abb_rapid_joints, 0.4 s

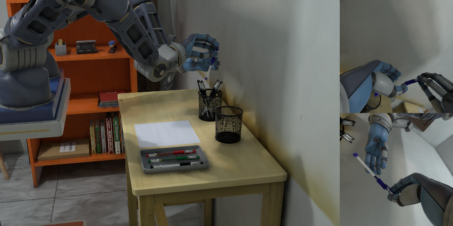R joints 59 55 53 127 -52 -60 -72, 752 -148 291, 98 -3 -20, 14 83 55, 4, tips 13 32 104, 18 48 105, 3 49 105, -11 44 102. L joints 21 61 34 109 124 65 -84, 754 -84 248, 4 -98 21, -100 -2 9, 25, tips 13 -21 105, 18 -58 105, 3 -58 105, -10 -58 102. Torso joints 513. Camera 428 -1311 557, 15 92 -36, 99 -17 -1
T_ROB_R: MoveAbsJ [58.9,54.5,53.0,127.2,-51.7,-60.3,-71.6], vmax, fine, tool0;
T_ROB_R: g_MoveTo 4.0;
T_ROB_R: Set_thumb [13.3,31.9,104.3];
T_ROB_R: Set_index [17.8,48.4,105.2];
T_ROB_R: Set_middle [2.9,48.5,105.3];
T_ROB_R: Set_ring [-10.6,43.5,101.8];
T_ROB_L: MoveAbsJ [20.9,61.2,33.6,109.2,123.5,65.1,-83.8], vmax, fine, tool0;
T_ROB_L: g_MoveTo 24.5;
T_ROB_L: Set_thumb [12.6,-20.7,104.7];
T_ROB_L: Set_index [17.6,-57.7,105.3];
T_ROB_L: Set_middle [3.5,-58.0,105.4];
T_ROB_L: Set_ring [-10.5,-58.4,102.3];
Set_torso [513.2];

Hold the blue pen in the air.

T_ROB_R: g_MoveTo 0.0;
T_ROB_R: Set_thumb [14.6,44.2,100.0];
T_ROB_R: Set_index [17.2,40.6,102.4];
T_ROB_R: Set_middle [3.3,43.6,103.2];
T_ROB_L: MoveAbsJ [17.4,60.7,34.7,107.6,126.7,63.0,-85.1], vmax, fine, tool0;
T_ROB_L: g_MoveTo 24.0;
T_ROB_L: Set_thumb [12.7,-20.8,104.7];
T_ROB_L: Set_index [17.6,-57.1,105.8];
T_ROB_L: Set_middle [3.5,-57.9,105.5];
